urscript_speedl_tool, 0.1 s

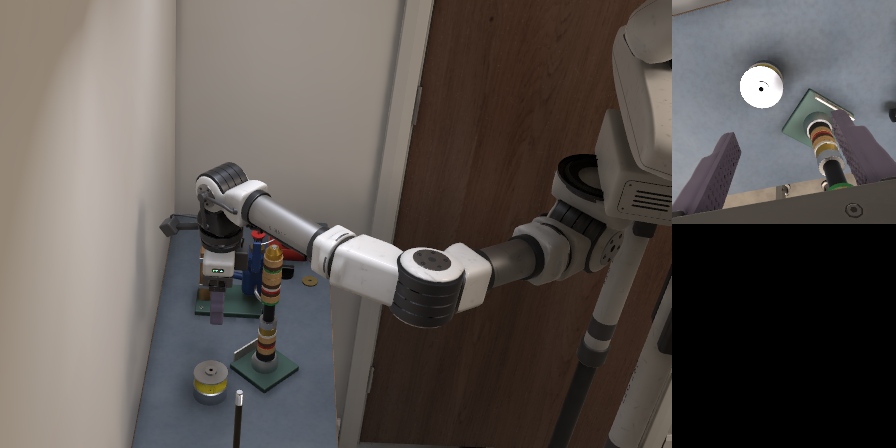R -92 1005 1213, 0 100 0, -3 0 100, 73. Camera 1189, 6 56 82, 99 -10 0

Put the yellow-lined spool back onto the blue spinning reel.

speedl(in_tool([0.014, -0.075, 0.241, 0.00, 0.00, 0.00]), a=5)
rq_move(85)
